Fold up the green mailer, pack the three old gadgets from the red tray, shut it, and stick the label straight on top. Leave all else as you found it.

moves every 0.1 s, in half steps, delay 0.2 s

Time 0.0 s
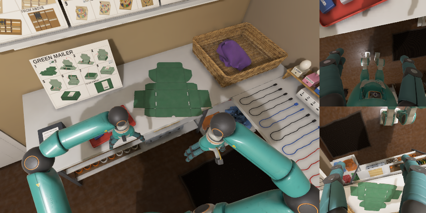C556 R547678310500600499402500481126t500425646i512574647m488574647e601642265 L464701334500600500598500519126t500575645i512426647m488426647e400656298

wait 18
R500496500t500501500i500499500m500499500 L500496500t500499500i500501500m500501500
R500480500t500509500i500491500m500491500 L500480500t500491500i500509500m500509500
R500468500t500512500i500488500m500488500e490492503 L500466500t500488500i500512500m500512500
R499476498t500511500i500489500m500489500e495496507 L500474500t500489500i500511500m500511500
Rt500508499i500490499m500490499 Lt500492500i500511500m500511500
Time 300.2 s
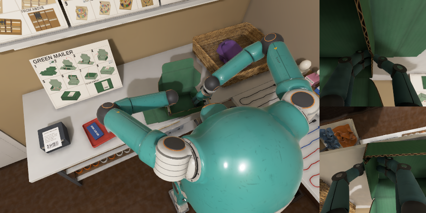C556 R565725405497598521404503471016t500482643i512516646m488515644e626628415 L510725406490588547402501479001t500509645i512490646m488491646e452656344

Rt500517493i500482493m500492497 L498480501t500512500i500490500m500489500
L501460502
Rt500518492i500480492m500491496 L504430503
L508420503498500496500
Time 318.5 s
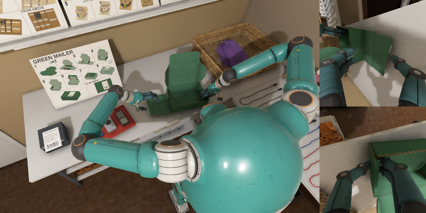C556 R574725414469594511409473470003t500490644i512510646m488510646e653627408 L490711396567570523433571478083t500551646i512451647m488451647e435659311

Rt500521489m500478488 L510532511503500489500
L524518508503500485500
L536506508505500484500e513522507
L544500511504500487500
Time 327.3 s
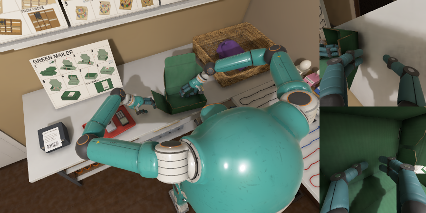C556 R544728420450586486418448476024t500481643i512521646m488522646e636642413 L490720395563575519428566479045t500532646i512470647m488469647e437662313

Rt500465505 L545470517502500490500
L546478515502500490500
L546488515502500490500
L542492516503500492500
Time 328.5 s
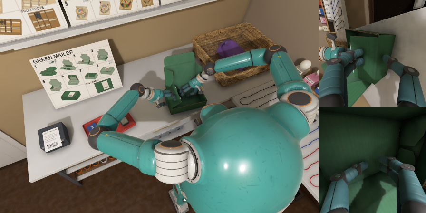C556 R544728420450586486418448476024t500481643i512521646m488522646e636642413 L519714404572566521436575482045t500532645i512469647m488470646e444668324

Li500500501
Li500501500m500499500
Lm500501500
Li500502499m500502499
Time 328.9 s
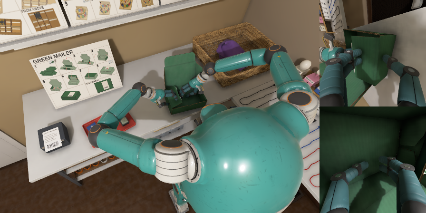C556 R544728420450586486418448476023t500482643i512521646m488522646e636642413 L519715404571568521435574481048t500532645i512467647m488467647e444667326

hold
Lm500502500
Li500503500
L501506502497500508500i500505500m500505500
L505510502493502522500i500505500
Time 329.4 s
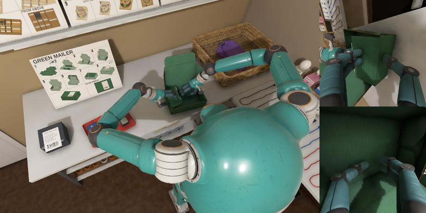C556 R544728420450586486418448476023t500481643i512521646m488522646e637642413 L519715404571568521435574481047t500532645i512467647m488468646e444667326

L505512502492502531500i500505500m500505500
L504512503492500538500i500505500m500505500
L501514502493498539500i500505500m500505500
L501512502497498538500t500497499i500503499m500502499
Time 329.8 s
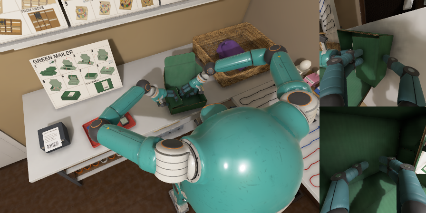C556 R544728420450586486418448476023t500482643i512521646m488522646e637642413 L520716404561577518426564479044t500532645i512470647m488470647e445663331

L501512502499498537500t500494499i500504499m500503499
L502514504498498539500i500503499
L501516502500498538500
L499516503501498538500t500499500
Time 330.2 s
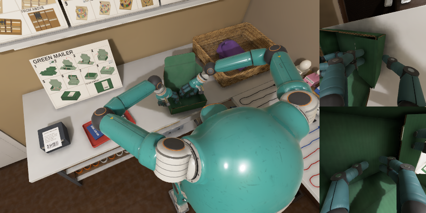C556 R544728420450586486418448476023t500481643i512521646m488522646e636642413 L520719403533593516410537476038t500528645i512473646m488474646e450655342

Rt500465505 L498516501502496535500
L498514501504496534500
L496512502505496527500
L495510503503498519500e519492519
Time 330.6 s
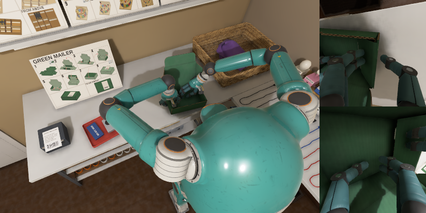C556 R544728420450586486418448476023t500482643i512521646m488522646e636642413 L520721403510598518405515474035t500526644i512473646m488475646e456653348

L494508501501498511500
hold
L497508504
L497512504
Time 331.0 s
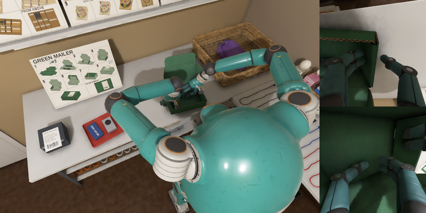C556 R544728420450586486418448476023t500481643i512521646m488522646e636642413 L519722403495598520404501472035t500526644i512473646m488475646e460651353

L496516502t500497500i500504500m500503500
L498518501
L498518501i500505500m500503500
L498518501t500498500i500505500m500503500
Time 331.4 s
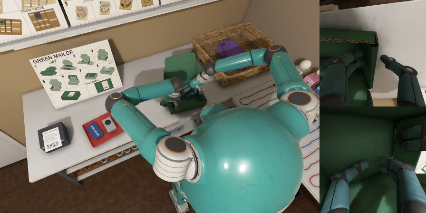C556 R544728420450586486418448476023t500481643i512521646m488522646e636642413 L519724403495598521404501472033t500525644i512474646m488475646e460652353

L498516501t500497499i500505499m500504499
L496512502498500501500t500496499i500506499m500505499
Lt500496499i500506499m500505499
Lt500496499i500507499m500505499
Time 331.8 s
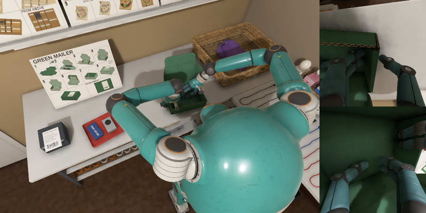C556 R544728420450586486418448476023t500481643i512521646m488522646e636642413 L519726403495598521404501472029t500523644i512476646m488477646e460653353

Lt500497499i500507499m500506499
Lt500497499i500507499m500506499
Lt500497499i500508499m500506499
Lt500497499i500508498m500507498
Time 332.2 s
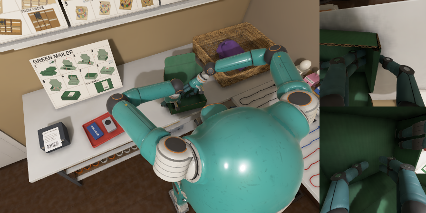C556 R544728420450586486418448476023t500481643i512521646m488522646e636642413 L520726403495598521404501472023t500518643i512477646m488478645e461653353

Lt500497499i500509498
L493506499t500497499m500508498
Rt500464505 L493502499t500496499i500510498
L491498500t500493498i500513497m500511497
L491496500t500492498i500514497m500512497
L494496501t500491497i500516495m500514496
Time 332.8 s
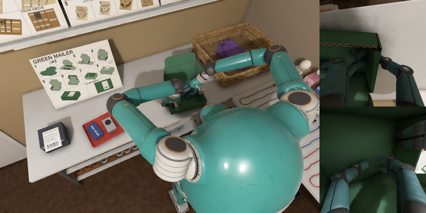C556 R544728420450586486418448476023t500481643i512521646m488522646e636642413 L520726403495598521404501472019t500515642i512478646m488479646e461653353

L494496501t500491496i500518494m500515495
Lt500489495i500519494m500517495
Lt500488495
Lt500487494i500519493m500517494
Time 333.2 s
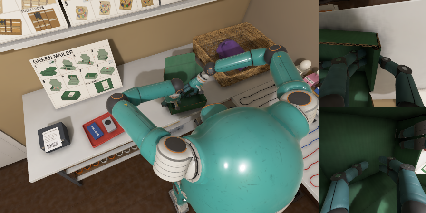C556 R544728420450586486418448476023t500481643i512521646m488522646e636642413 L520725403495598521404501472018t500514643i512478647m488480646e461653353

R508534498 Lt500486494i500519493m500517494
Lt500485493i500520493m500518494
Lt500484493i500520493m500518494
Lt500483492i500519493m500518493
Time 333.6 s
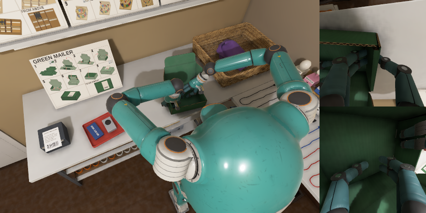C556 R544728420450586486418448476023t500481643i512521646m488522646e636642413 L519725403494598521404501472014t500513643i512481646m488482646e461653353

Lt500483491i500518493m500517493
Lt500483491m500515494
L499496503t500482491i500515494m500516494
L499494503
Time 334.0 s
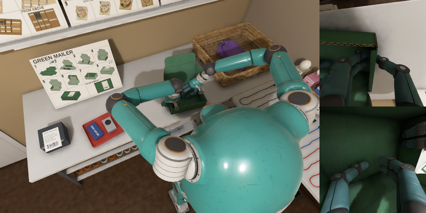C556 R544728420450586486418448476023t500481643i512521646m488522646e636642413 L519725403494598520404500471004t500510642i512489645m488489645e460653353

L499490503t500481490i500516493m500517493
L499488503i500517493m500518492
L501488502
L501488502
Lt500480489i500518492m500519492
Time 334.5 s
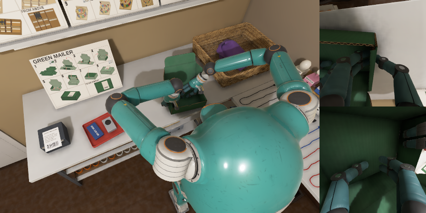C556 R544728420450586486418448476023t500481643i512521646m488522646e636641413 L519725403494598520404500472004t500509643i512488646m488488646e460653353

hold
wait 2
L501494502
R508532498 L501498502
R508516498t500464505 L501502502
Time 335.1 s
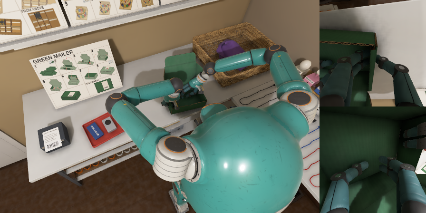C556 R544728420450586486418448476023t500481643i512521646m488522646e636641413 L519724403494598520404500472003t500510644i512489646m488489646e460652353

R508494498 L501502502
R506458499 L500502500
R501428497498500501500e513452500
R479424495496500513500t500500501
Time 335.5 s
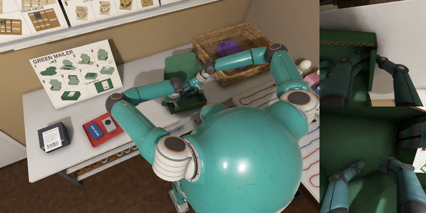C556 R544725420451586486417449476039t500465648i512521646m488522646e637640413 L519725403495598520404501472003t500510644i512489646m488489646e460653353

R464444492492500524500t500523498 L499504498
R456468489492500531500t500527497
R452476489492500536500t500520497
R448482486490500537500t500510498
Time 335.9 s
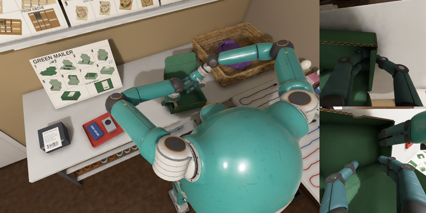C556 R539711418441579483424439479042t500462648i512521646m488522646e640635413 L519725403495598520404501472003t500510644i512489646m488489646e460653353

R443488487489500535500
R430502482491500534500
R422514480492500531500e462582488
R447512485494502519500e470552491
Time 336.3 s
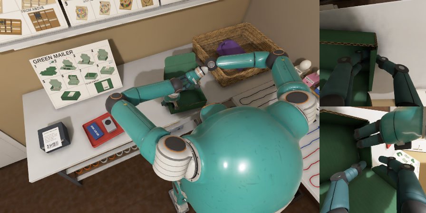C556 R524706414421557477446418484028t500477645i512521646m488522646e640652410 L519725403494598520404501472003t500510644i512489646m488489646e460653353

R482504496e491518496 Lt500479487i500517492m500518491
Re499504498
hold
hold
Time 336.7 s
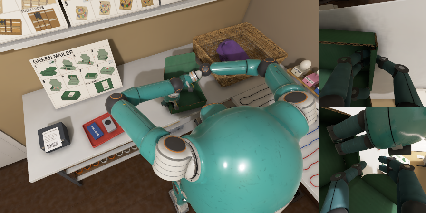C556 R517707413416549476453413487028t500477645i512521646m488522646e636659409 L519725403495598520404501472003t500509643i512489646m488489646e460653352

hold
R499504498
R499506498
hold
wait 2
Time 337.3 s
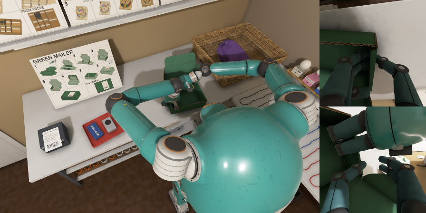C556 R517708412416549476453413487028t500477645i512521646m488522646e636659409 L519725403495598520404501472003t500509643i512489646m488489646e460653352

R495500498501498502500
R487498497499498503500
R485496497499500503500
R487498497499502503500
R493510499499500503500
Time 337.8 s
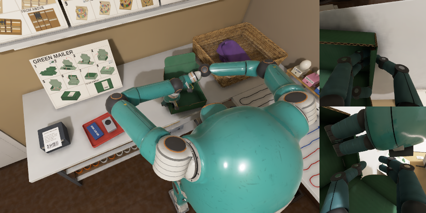C556 R515707412416548475454412486028t500477645i512521646m488522646e635660409 L519725403495598520404501472003t500510643i512489646m488489646e460653352

R500520500
R502516499500500500500
hold
hold
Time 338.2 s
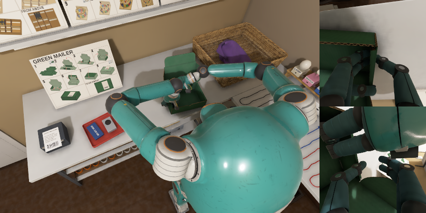C556 R514709412415547475455412487028t500477645i512521646m488522646e634663408 L519725403495598520404501472003t500509643i512489646m488489646e460653352

R501508502
R503514501t500498501
R503516501t500496501
R503518501t500494502
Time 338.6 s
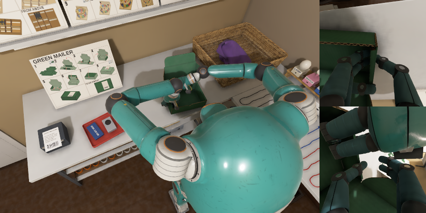C556 R514710412415547475455412487025t500480645i512521646m488522646e634663408 L519725403495598520404501472003t500510643i512489646m488489646e460653352

R503520501t500491502
R503522501t500488503
R503520501t500485504
Rt500482505
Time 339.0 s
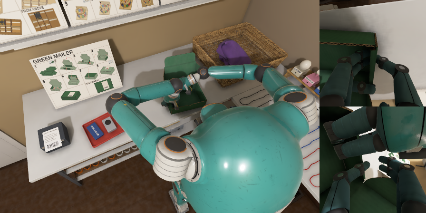C556 R514711412415547475455412487019t500486642i512521646m488522646e634665407 L519725403495598520404501472003t500509643i512489646m488489646e460653352

Rt500479506
Rt500477506
Rt500475507
Rt500473506 Lt500484492i500512495m500514494
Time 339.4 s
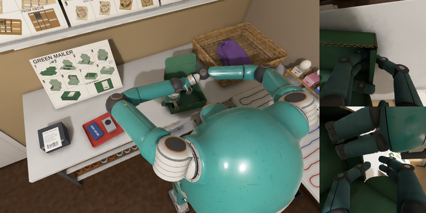C556 R514712412415546475455411487017t500487641i512521646m488522646e634666407 L519725403495598520404500472003t500509643i512489646m488489646e460653352

Rt500471506 Lt500494497i500504498m500505498
Rt500470506 Lt500501500i500499500m500499500
Rt500468505 Lt500502500i500498500m500498500
Rt500468505 Lt500503500i500497500m500497500
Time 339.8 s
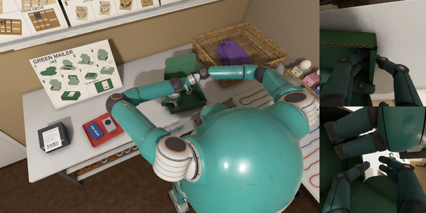C556 R514711412415546475456411487019t500485643i512521646m488522646e634665407 L519725403494598520404500472004t500510643i512488646m488488646e460653352

Rt500467504 Lt500504500i500496500m500496500
Rt500466504 Lt500510501i500492500m500492500
Rt500466504 Lt500509502
Rt500465504
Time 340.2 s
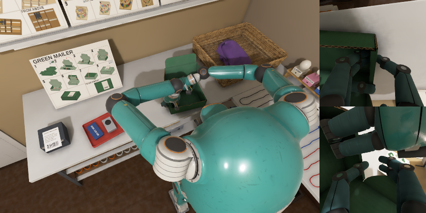C556 R514711412415546476456411487023t500482644i512521646m488522646e634665407 L519725403494598520404500472013t500514643i512484647m488484647e460653352

Lt500503501
Rt500465503
L499498503
R503530501 L499496503
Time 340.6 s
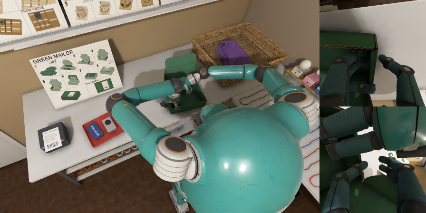C556 R514710412415546476456411487024t500480645i512521646m488522646e634665407 L519725403494598520404500472026t500522645i512479646m488478647e460653352

R505534502
R505536502t500465502
hold
Rt500463503
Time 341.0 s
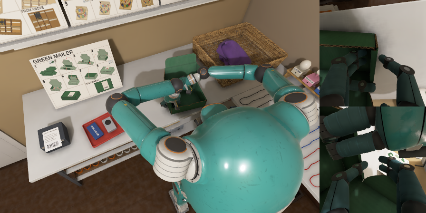C556 R514710412415546476456411487024t500481644i512521646m488522646e634665407 L519725403494598520404500472027t500522645i512478647m488478647e460653353

hold
Rt500462503
Rt500461503
hold
Rt500460503 L497500506
L497500508
hold
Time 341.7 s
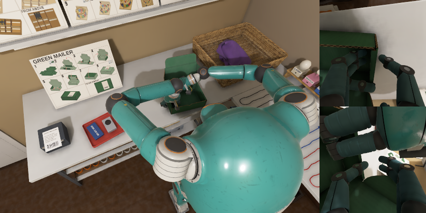C556 R514711412415546476456411487023t500481644i512521646m488522646e634665407 L519725403494598520404500472027t500522645i512478647m488478647e460653353

hold
Rt500460503
hold
R503524501e499504498
R503508501t500460503e500492504
R503494501t500461502 L497484504
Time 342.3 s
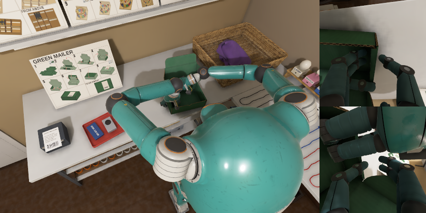C556 R514710412415546476456411487024t500481644i512521646m488522646e634664408 L519725403494598520404500472027t500522645i512478647m488478647e460653353

R503486501t500466501 L498456501
R524476503501500493500t500473500 L499436503
R558468508504500482500t500482499 L501436502
R584468510507500478500t500493500e557414506 L493442499499502494500
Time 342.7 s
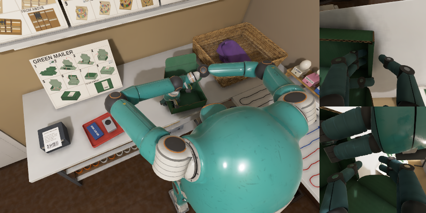C556 R513706412415546475455411487042t500463647i512521646m488522646e634661409 L518720403494598520404501472027t500522645i512478647m488478647e459650353

R595474505506500481500t500520500e567426495 L480454492497504486500
R598486501502498483500t500528499e569444485 L471464488496504479500
R598490501502498483500t500525498 L471470488496504475500
R598488503504500482500t500514498 L477476494496504479500
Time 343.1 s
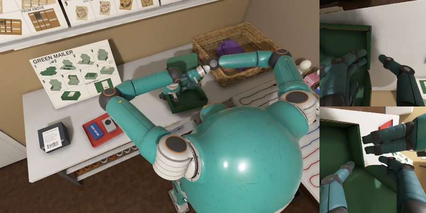C556 R530700414422559479444419483053t500451648i512521646m488522646e646645410 L517707403500598520404505473027t500522645i512478647m488478647e455643350

R600490502504500482500 L489492497497502490500
R575492502502498486500 L499500498
R536498499
R506504499
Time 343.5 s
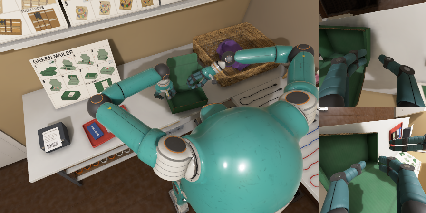C556 R554697415431570481433428480029t500476646i512521646m488522646e663633403 L512701401513597518405518475027t500522645i512478647m488478647e448641343

hold
hold
hold
hold
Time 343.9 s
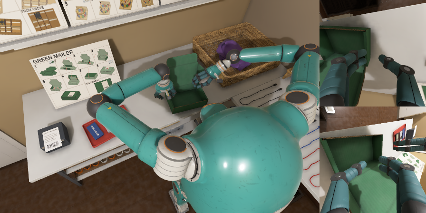C556 R557697415432571480432429480028t500476646i512521646m488522646e664633403 L512701401513597518405518475027t500522645i512478647m488478647e448641343

L501506497
hold
L501504497
hold
hold
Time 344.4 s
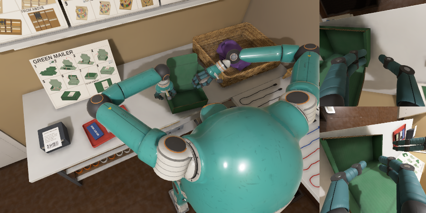C556 R557697415432571480432429480028t500476646i512521646m488522646e664633403 L512702401513597518405517475027t500522645i512478647m488478647e448642343

R504500498499502498500t500499500i500502500m500501500 L496502497500498500500t500502500i500499500m500499500
R520498490493508490500t500491500i500510500m500510500 L477502490497484499500t500510500i500491500m500491500
R536494482485514483500t500489500i500512500m500511500 L454504481496472497500t500518500i500482500m500482500
R542492476483516480500e516460487 L442504476496466497500t500524500i500476500m500476500e469488458
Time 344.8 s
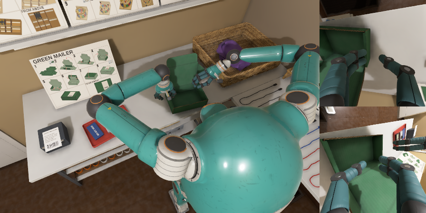C556 R557697414433571480431430482030t500476646i512522646m488523646e664633403 L512702400513597518405518473029t500524645i512478647m488477647e447642342

R543494475482516478500 L440504475495464498500t500526500i500473500m500473500
R544494477481518476500m500502500 L441504477495466498500t500525500i500472500m500472500
R546496476479518477500 L443504478495466498500t500519500i500479499m500479499
R544496477482516478500 L443502478496466500500t500512500i500488499
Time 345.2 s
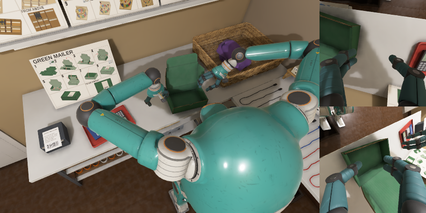C556 R567695409442579479419441500050t500466646i512533646m488533646e667625400 L499702395510598518416518449084t500551646i512450647m488450647e441640334

R544500477482516478500 L442504476496466500500t500506499
R544504480482518478500 L443504478495464498500t500503500
R543508482482518478500 L445504477495466498500
R544510484480516479500 L443502478495466498500
